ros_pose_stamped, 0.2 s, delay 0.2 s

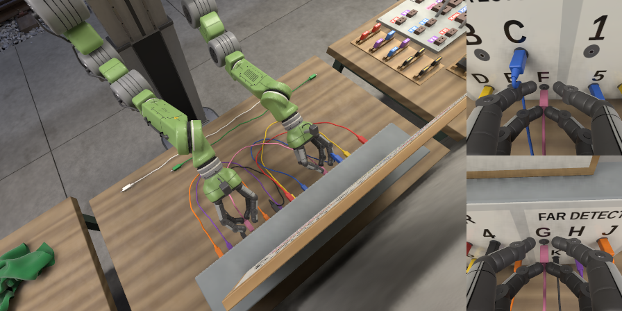R 788 -120 141, 82 -1 -57, -1 -100 0, 20, tips 18 -18 146, 18 18 146, -18 9 143, -18 -9 143. L 787 173 72, 86 3 -50, 0 -100 -7, 20, tips 18 18 147, 18 -18 146, -18 -9 145, -18 8 145. Base. Camera 875 -154 710, -40 19 -90, 59 80 -10
right_pose: {position: {x: 0.7875, y: -0.1200, z: 0.1409}, orientation: {x: 0.886, y: -0.005, z: 0.464, w: 0.002}}
right_gripper: {position: 0.0198}
right_thumb: {thumb_x: 0.0184, thumb_y: -0.0182, thumb_z: 0.1461}
right_index: {index_x: 0.0184, index_y: 0.0175, index_z: 0.1464}
right_middle: {middle_x: -0.0184, middle_y: 0.0087, middle_z: 0.1434}
right_ring: {ring_x: -0.0184, ring_y: -0.0092, ring_z: 0.1433}
left_pose: {position: {x: 0.7871, y: 0.1733, z: 0.0716}, orientation: {x: -0.867, y: 0.020, z: -0.497, w: 0.030}}
left_gripper: {position: 0.0199}
left_thumb: {thumb_x: 0.0184, thumb_y: 0.0184, thumb_z: 0.1470}
left_index: {index_x: 0.0184, index_y: -0.0175, index_z: 0.1465}
left_middle: {middle_x: -0.0184, middle_y: -0.0087, middle_z: 0.1451}
left_ring: {ring_x: -0.0184, ring_y: 0.0083, ring_z: 0.1450}
base: {forward: 0.0000, left: 0.0000, turn_left: 0.000}

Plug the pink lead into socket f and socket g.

right_pose: {position: {x: 0.7962, y: -0.1197, z: 0.1397}, orientation: {x: 0.885, y: -0.005, z: 0.466, w: 0.002}}
right_gripper: {position: 0.0201}
right_thumb: {thumb_x: 0.0184, thumb_y: -0.0183, thumb_z: 0.1461}
right_index: {index_x: 0.0184, index_y: 0.0176, index_z: 0.1467}
right_middle: {middle_x: -0.0184, middle_y: -0.0082, middle_z: 0.1346}
right_ring: {ring_x: -0.0184, ring_y: 0.0077, ring_z: 0.1345}
left_pose: {position: {x: 0.7958, y: 0.1732, z: 0.0708}, orientation: {x: -0.867, y: 0.021, z: -0.497, w: 0.030}}
left_gripper: {position: 0.0203}
left_index: {index_x: 0.0184, index_y: -0.0187, index_z: 0.1466}
left_middle: {middle_x: -0.0184, middle_y: 0.0082, middle_z: 0.1363}
left_ring: {ring_x: -0.0184, ring_y: -0.0087, ring_z: 0.1360}
base: {forward: 0.0002, left: 0.0000, turn_left: 0.000}
